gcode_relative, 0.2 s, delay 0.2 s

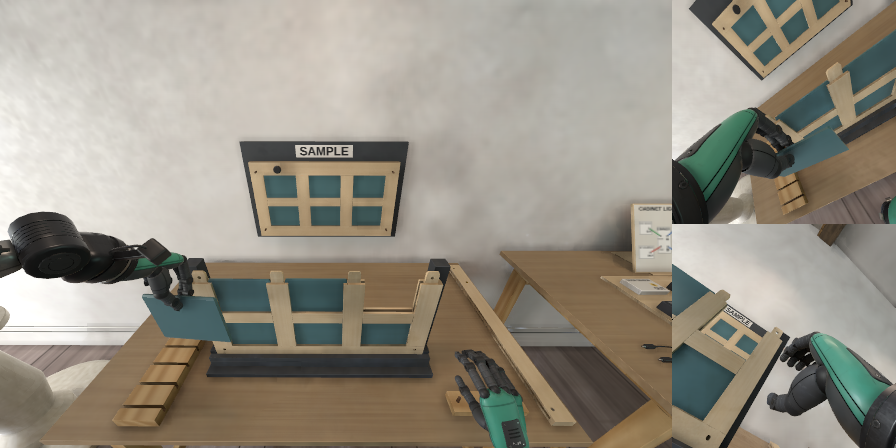R 377 -277 973, 96 12 -26, 25 7 97, 51, tips 15 13 125, 21 80 125, 4 80 125, -13 80 122, -27 82 109. L 412 306 1150, -3 -5 -100, -100 3 3, 2, tips 15 -37 125, 24 -53 126, 6 -55 125, -10 -43 56, -22 -42 51. Base. Head 0 28. Camera 95 0 1492, 88 0 -48, 0 -100 0

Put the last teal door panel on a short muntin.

T1 G91 G1 X0.0 Y0.0 Z0.0 A0.0 B0.0 C0.0 S51.7
T2 G91 G1 X4.6 Y-43.3 Z18.5 A0.5 B0.4 C0.7 S0.0
T2 M100 (index) -0.6 1.3 -0.5
